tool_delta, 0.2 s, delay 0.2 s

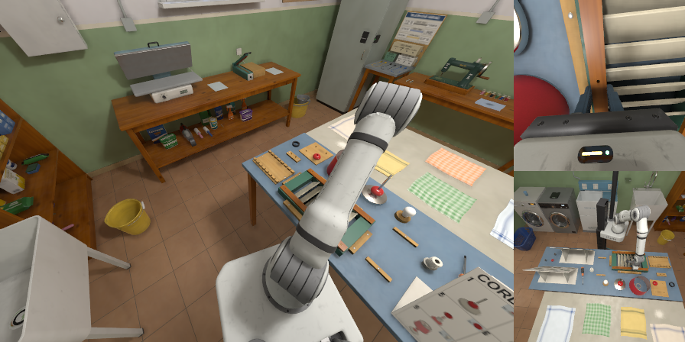R 396 720 510, 0 100 0, -82 0 -58, 27. Base. Camera 772, 0 75 66, 100 0 0

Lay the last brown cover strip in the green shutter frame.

R499493502501500501474 B500500500
